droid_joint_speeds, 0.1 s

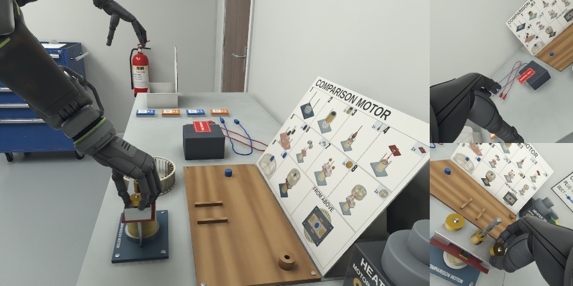R joints 126 31 -133 134 59 -65 117, 438 -108 967, 0 0 -100, 99 -12 -1, 20, tips 13 23 105, 17 56 105, 3 54 106, -11 50 102, -24 53 92. L joints 43 115 -20 118 107 -67 19, 384 421 1169, 0 0 -100, -100 0 0, 81, tips 13 10 103, 18 -89 104, 3 -90 105, -11 -90 102, -24 -88 86. Torso joints 704. Base. Camera 487 -562 1266, 16 90 -40, 99 -16 4

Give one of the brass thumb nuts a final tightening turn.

[0.00, 0.00, 0.00, -0.01, 0.00, 0.01, -0.01, 0.96, 0.005, 0.019, -0.017, -0.002, -0.022, -0.010, 0.000, -0.014, -0.007, 0.000, 0.000, 0.000, 0.000, 0.000, 0.000, -0.02, -0.01, 0.01, -0.01, -0.01, 0.00, 0.00, 0.00, 0.000, 0.000, 0.000, 0.000, 0.000, 0.000, 0.000, 0.000, 0.000, 0.000, 0.000, 0.000, 0.000, 0.000, 0.000, 0.000, 0.000, 0.000, 0.00]
